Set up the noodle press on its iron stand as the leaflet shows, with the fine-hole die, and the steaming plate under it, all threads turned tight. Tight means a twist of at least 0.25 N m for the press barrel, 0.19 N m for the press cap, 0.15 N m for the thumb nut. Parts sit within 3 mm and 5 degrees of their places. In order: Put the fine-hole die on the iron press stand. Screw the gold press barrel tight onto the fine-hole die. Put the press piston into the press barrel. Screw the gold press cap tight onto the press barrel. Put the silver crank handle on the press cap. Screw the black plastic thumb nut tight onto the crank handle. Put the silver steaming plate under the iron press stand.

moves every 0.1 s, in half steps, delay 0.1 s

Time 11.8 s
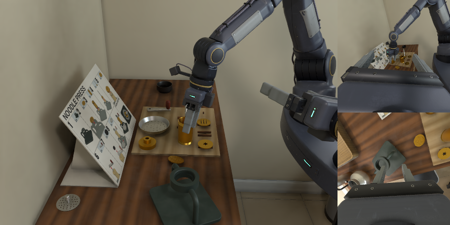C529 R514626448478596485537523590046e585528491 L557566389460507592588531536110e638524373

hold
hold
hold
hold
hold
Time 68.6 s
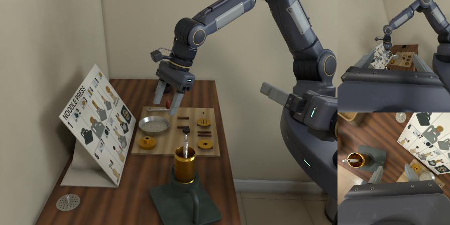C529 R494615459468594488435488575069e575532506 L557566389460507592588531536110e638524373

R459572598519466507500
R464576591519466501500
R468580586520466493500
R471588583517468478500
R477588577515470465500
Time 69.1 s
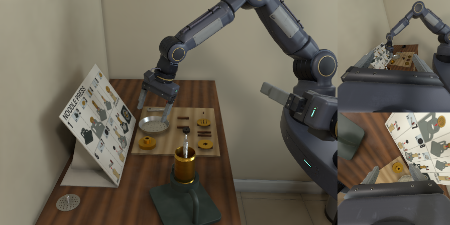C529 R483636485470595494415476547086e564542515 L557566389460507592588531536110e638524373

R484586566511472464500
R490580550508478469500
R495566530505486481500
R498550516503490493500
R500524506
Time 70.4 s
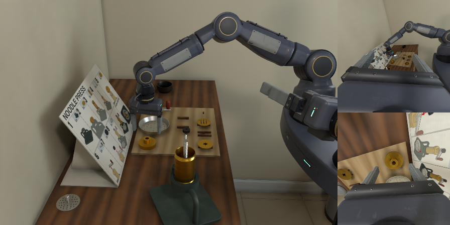C529 R478662501501600500403500523086e547569518 L557566389460507592588531536110e638524373

hold
R502498501
hold
R504508501
R502524501
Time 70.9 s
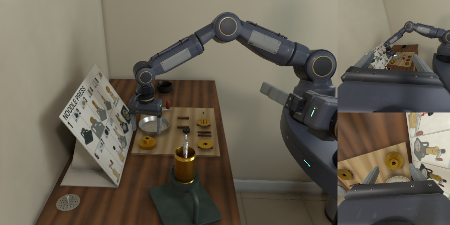C529 R478662500500600500403500523086e547569518 L557566389460507592588531536110e638524373

R501538503
R501546503
R502546501499500502500
R502538501
R504530501
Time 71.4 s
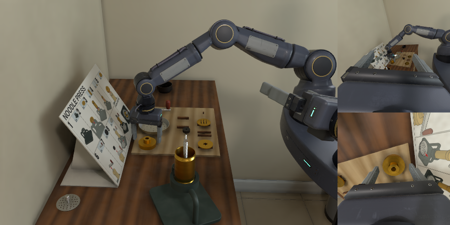C529 R478673501500600500403500523086e545575518 L557566389460507592588531536110e638524373

R501518503
R502508501
hold
hold
hold
R502498501500500500471
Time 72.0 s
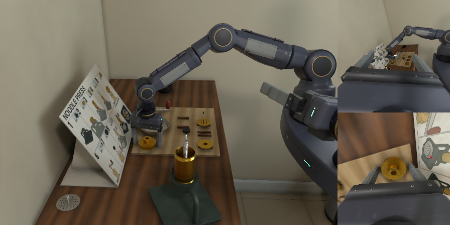C529 R478677501500600500403500523086e544578518 L557566389460507592588531536110e638524373

hold
hold
hold
hold
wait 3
R502480501
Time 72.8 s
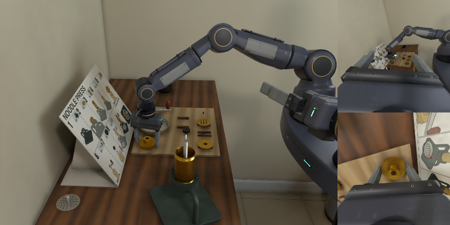C529 R478677501500600500403500523067e544578518 L557566389460507592588531536110e638524373

R502456501499496502500
R504424491499484508500
R507398477500470517500
R511388459501456530500
R516392446502448539500
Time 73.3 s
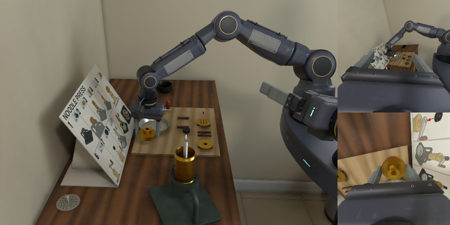C529 R478662498493600499401493511067e548565519 L557566389460507592588531536110e638524373

R519396437506440536500
R523400432512432530500
R527406429517428517500
R533408425519426507500
R535414423520424503500
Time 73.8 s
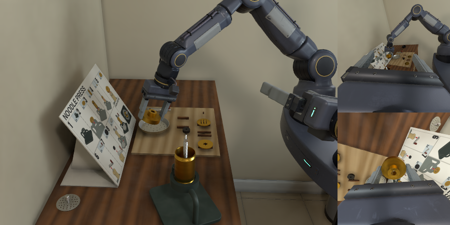C529 R484634480467594494418468452067e563543520 L557566389460507592588531536110e638524373

R536420422520424503500
R537424418519424505500
R539426412519420505500
R542434411519422501500
R546440406521424495500
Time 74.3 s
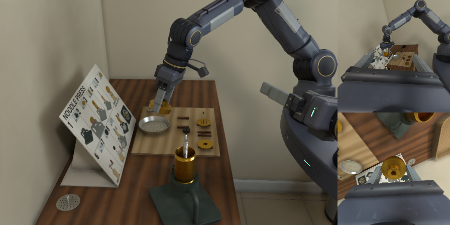C529 R493613458469595489474481405067e567539516 L557566389460507592588531536110e638524373

R550456406525430484500
R555472405527434474500
R552494413523444472500
R545516425515454476500
R530530454508468484500
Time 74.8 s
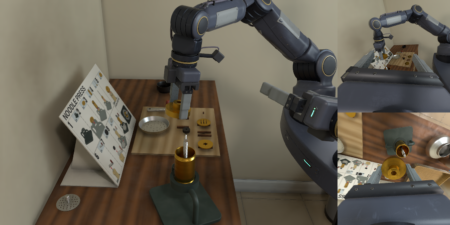C529 R507603432492600497537500407067e561547494 L557566389460507592588531536110e638524373

R517536477503478493500
R507522494501490498500
hold
hold
hold
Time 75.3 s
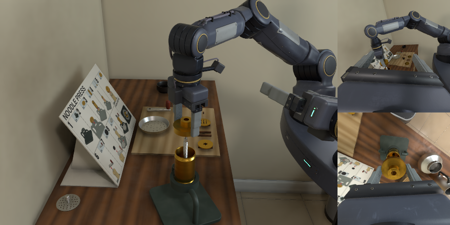C529 R511610424500600500553500415067e559554486 L557566389460507592588531536110e638524373

hold
hold
R502498505
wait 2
R501496503
hold
R503500503
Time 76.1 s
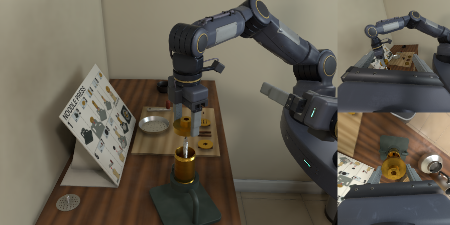C529 R510610425500600500553500415067e559553486 L557566389460507592588531536110e638524373

R503510503
R500520504499500502500
R501530503
R503536503
R503540503
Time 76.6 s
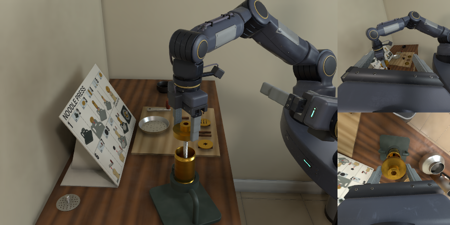C529 R510615425500600500553500415067e558554487 L557566389460507592588531536110e638524373

R501542503
R501540503
R503538503
R503528503
R501518503
